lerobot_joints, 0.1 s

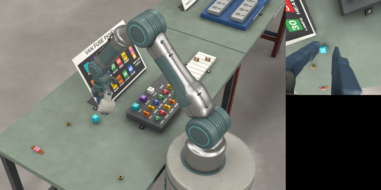R joints 24 39 106 -1 35 -62, 516 -223 105, 0 -1 -100, -62 78 0, 38. Torso joints 240. Base. Camera 23 973 1346, 18 -72 -67, -97 -25 0
{"j1.pos": 24.5, "j2.pos": 38.5, "j3.pos": 106.4, "j4.pos": -0.8, "j5.pos": 34.9, "j6.pos": -62.4, "grip.pos": 43, "t1.pos": 239.8, "forward.pos": 0.0, "left.pos": 0.0, "turn_left.pos": 0.0}

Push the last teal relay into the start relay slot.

{"j1.pos": 23.5, "j2.pos": 42.0, "j3.pos": 102.0, "j4.pos": 0.2, "j5.pos": 35.6, "j6.pos": -82.5, "grip.pos": 43, "t1.pos": 239.8, "forward.pos": 0.1, "left.pos": 0.1, "turn_left.pos": 0.0}
